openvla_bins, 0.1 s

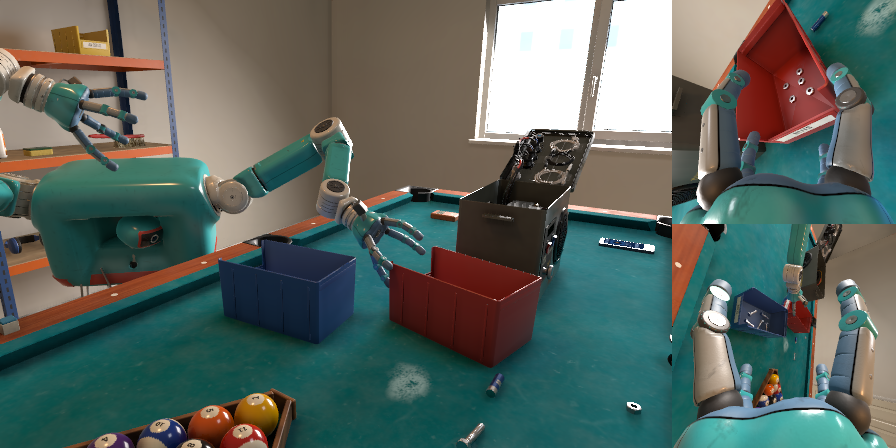R -383 -172 821, 82 34 45, 50 -8 -86, 126, tips 0 -73 123, 72 0 123, 0 72 123, -72 0 123. L 139 65 914, 69 57 -45, -65 20 -73, 106, tips 0 64 126, 55 0 128, 0 -55 128, -78 0 120. Camera 433, 0 -96 -27

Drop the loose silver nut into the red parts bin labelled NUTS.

128 128 128 128 128 128 255 128 128 128 128 128 128 128 128 128 128 128 128 128 128 128 128 128 128 255 128 129 128 128 128 128 128 128 128 128 128 128
